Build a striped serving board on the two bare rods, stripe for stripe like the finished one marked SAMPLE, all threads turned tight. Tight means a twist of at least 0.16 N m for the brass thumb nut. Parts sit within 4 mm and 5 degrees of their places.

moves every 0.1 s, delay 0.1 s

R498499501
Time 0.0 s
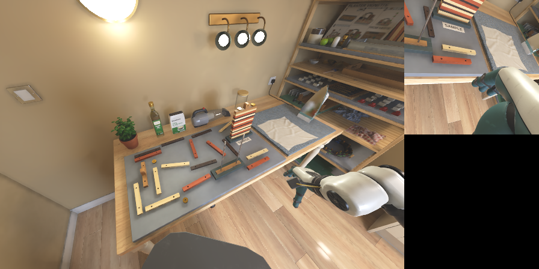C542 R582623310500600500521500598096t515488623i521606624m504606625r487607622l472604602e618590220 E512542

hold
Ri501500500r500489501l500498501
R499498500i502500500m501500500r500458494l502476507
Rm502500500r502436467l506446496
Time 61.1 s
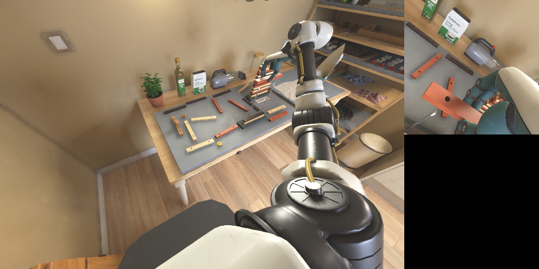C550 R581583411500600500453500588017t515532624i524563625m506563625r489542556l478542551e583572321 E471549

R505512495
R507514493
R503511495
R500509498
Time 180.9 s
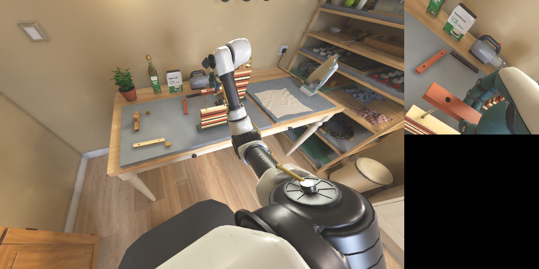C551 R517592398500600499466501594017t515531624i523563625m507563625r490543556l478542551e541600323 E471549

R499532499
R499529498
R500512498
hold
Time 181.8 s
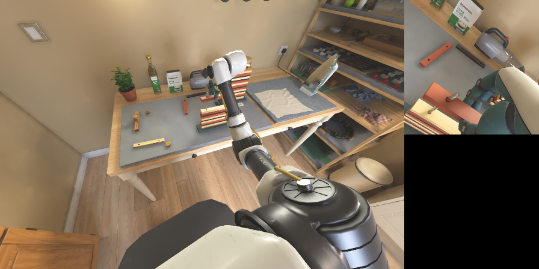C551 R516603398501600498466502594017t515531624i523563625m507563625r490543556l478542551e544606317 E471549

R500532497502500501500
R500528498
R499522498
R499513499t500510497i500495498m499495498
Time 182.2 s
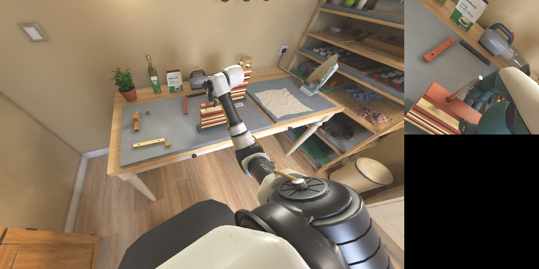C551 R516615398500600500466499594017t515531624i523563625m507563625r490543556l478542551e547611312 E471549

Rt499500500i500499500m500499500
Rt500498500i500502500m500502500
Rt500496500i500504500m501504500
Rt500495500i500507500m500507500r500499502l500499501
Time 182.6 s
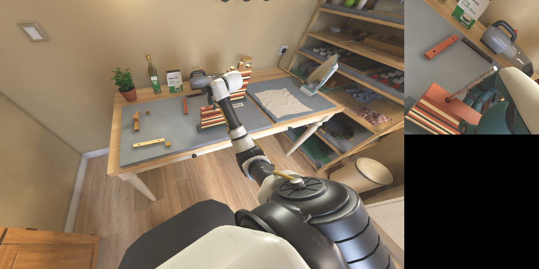C551 R516618398500600501466499594021t515529624i523564625m507564625r490543556l478542551e547612311 E471549

Rt500495500m500506500r500497504l501497503
Ri500503500r500499505l500499504
Rm500501500r500499503l501498504
Rr500501504l500499506
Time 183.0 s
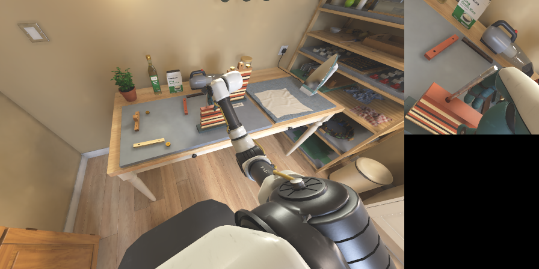C551 R516618398500600500466499594032t515524624i524570625m507571625r490541560l478540554e547612311 E471549

hold
Rr500500503l500500503
hold
Rr500500502
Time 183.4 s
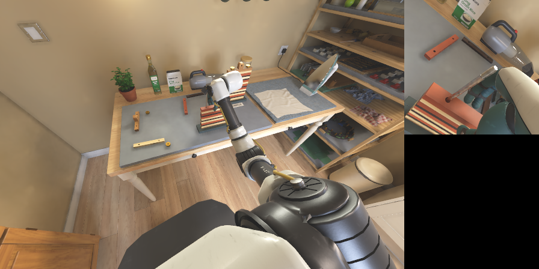C551 R516618398500600500466499594032t515523624i524570625m507571625r490541564l478539559e547612311 E471549

R500497499t500498500i500502500m500501500r500499501
R500487499r500499501
R500474498r500499501
R499456498
R499443498
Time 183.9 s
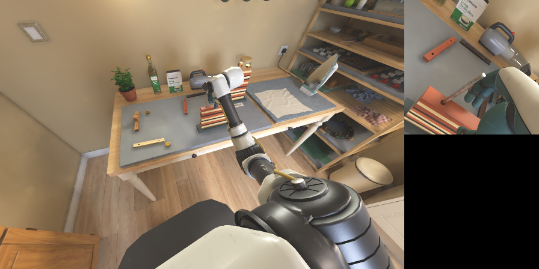C551 R516610398500600500466500594035t515522624i524572625m507571625r490540566l478539559e546609314 E471549

R499434499
R500437499
R500448499
R499464498
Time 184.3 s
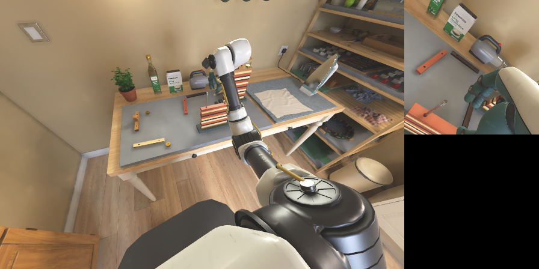C551 R517588398499600501466499594035t515522624i524572625m507571625r490540566l478539559e541598324 E471549

R499480498
hold
hold
hold
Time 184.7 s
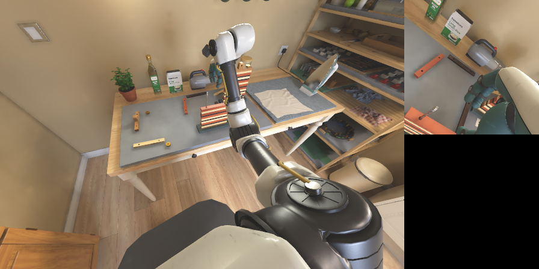C551 R516583398500600500466500594035t515522624i524572625m507571625r490540566l478539559e539595326 E471549

B500499501
B500496503
B499492505
B499487508
B499482512
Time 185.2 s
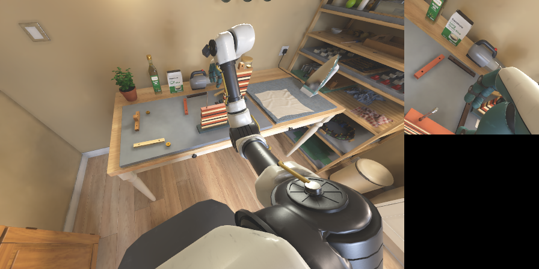C550 R517583398500600500466499594035t515522624i524572625m507571625r490540566l478539559e540595327 E471549

B499477515
B498473518
B498469521
B498466523
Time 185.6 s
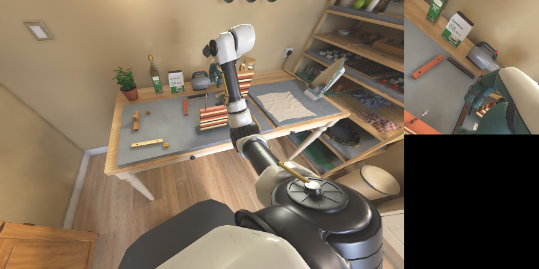C551 R517583398500600500466500594035t515522624i524572625m507571625r490540566l478539559e540595327 E471549

B499462525
B498459527
B498455530
B498453532
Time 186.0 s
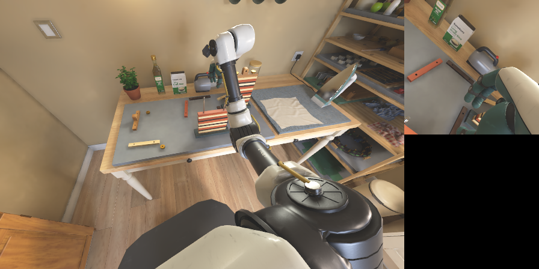C551 R517583398500600500466500594035t515522624i524572625m507571625r490540566l478539559e540595327 E471549

B498449534
B498448534
B498446536
B498445537
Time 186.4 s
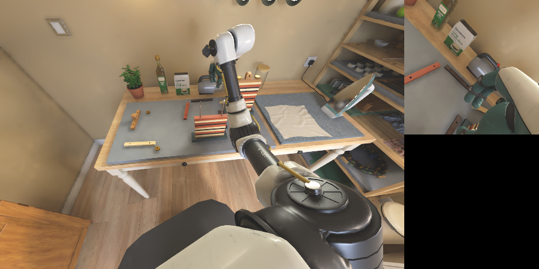C550 R517583398500600500466499594035t515522624i524572625m507571625r490540566l478539559e540595328 E471549

B498443538
B498443538
B498443538
B498443538
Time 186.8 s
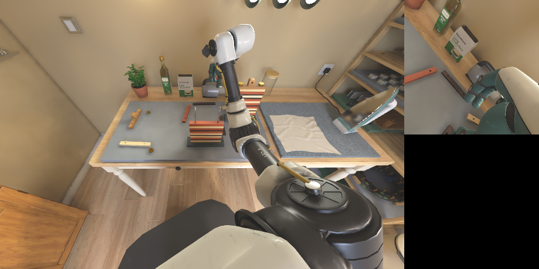C551 R516583398500600500466499594035t515522624i524572625m507571625r490540566l478539559e540595328 E471549

B498442539
B498444537
B498445537
B498445536
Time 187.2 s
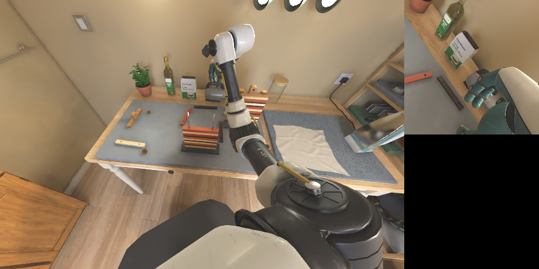C551 R516583398500600500466499594035t515522624i524572625m507571625r490540566l478539559e540595328 E471549

B498448535
B498451533
B498454531
B498456529
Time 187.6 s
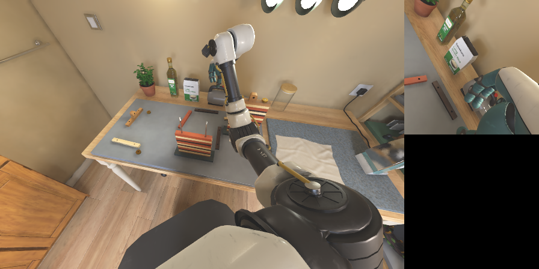C551 R516583398500600500466500594035t515522624i524572625m507571625r490540566l478539559e539595327 E471549

B498459527
B498463524
B498467522
B499471520
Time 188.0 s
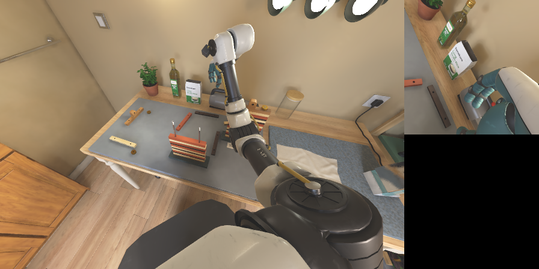C551 R516583398500600500466499594035t515522624i524572625m507571625r490540566l478539559e539595327 E471549

B499475517
B499479514
B499483511
B499488508
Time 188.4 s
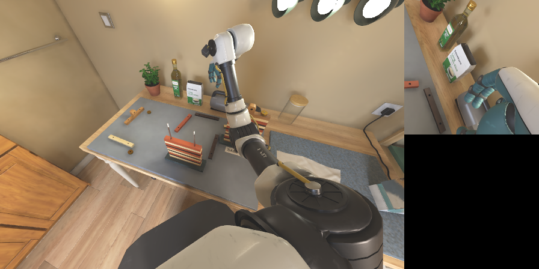C551 R516583398500600500466499594035t515522624i524572625m507571625r490540566l478539559e538595326 E471549

B499493505
hold
hold
hold
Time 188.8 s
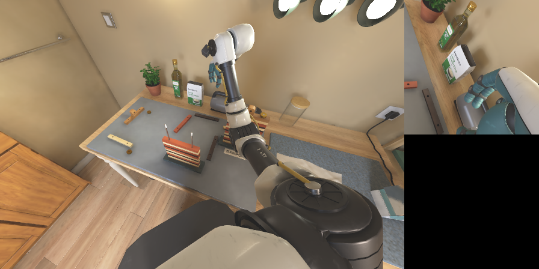C551 R516583398500600500466499594035t515522624i524572625m507571625r490540566l478539559e538595326 E471549

hold
hold
R499510503500504500500
R496524507500508500500
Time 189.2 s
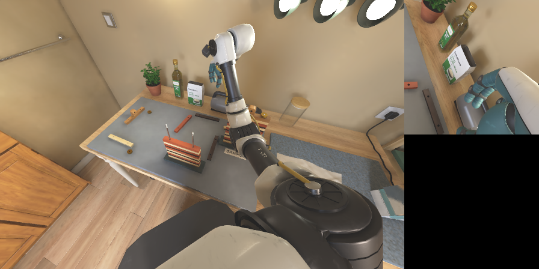C551 R516583398500600501466499594035t515522624i524572625m507571625r490540566l478539559e539595326 E471549

R492544513500513500500
R491557518500517500500
R490567521500520500500
R490570522500521500500
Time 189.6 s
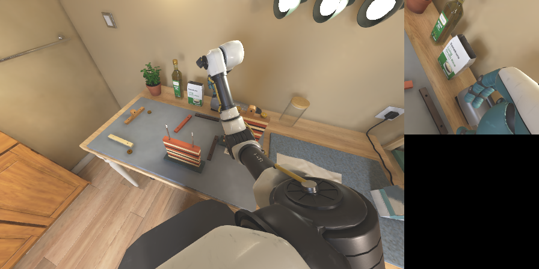C551 R513605405499600500487500599035t515522624i524572625m507571625r490540566l478539559e533604320 E471549

R490569522501521499500
R490570522501522499500
R490568521501521499500
R490564520501520500500
